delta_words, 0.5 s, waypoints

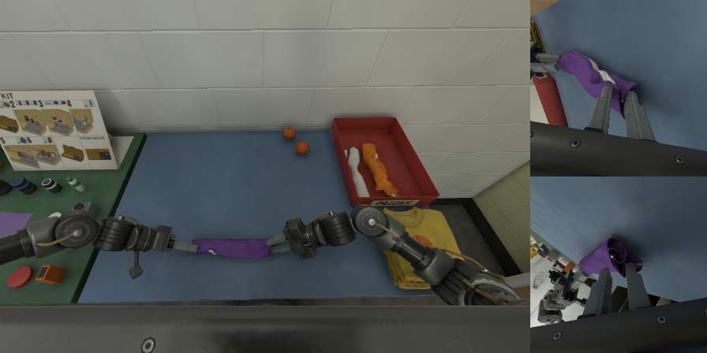R 25 667 215, -80 60 -2, 52 67 -54, 19. L -227 670 209, 77 64 3, -62 74 24, 18. Base. Head 0 54. Camera 1509, 0 81 58, 100 0 0

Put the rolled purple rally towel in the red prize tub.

R right 25 up 29 away 3 tipaway 21 ccw 18 tipright 5 L left 32 up 27 away 1 tipaway 14 cw 13 tipleft 5 B500500500 E500500
